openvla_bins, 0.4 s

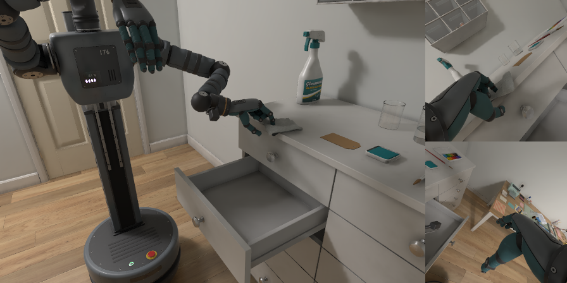R -146 -179 604, 3 90 44, 49 37 -79, 96, tips 15 -12 123, 21 106 124, 4 106 125, -13 107 122, -28 104 102. L 169 -46 866, 63 68 39, -77 59 22, 23, tips 15 -20 125, 15 -73 125, 6 -43 74, -10 -40 66, -22 -39 59. Camera 1196, -3 -90 -44

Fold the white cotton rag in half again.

128 128 128 128 128 128 255 128 128 128 128 128 128 128 128 128 128 128 128 128 128 128 121 129 128 128 128 128 59 128 128 128 128 128 128 128 128 128 128 128 128 128 128 128
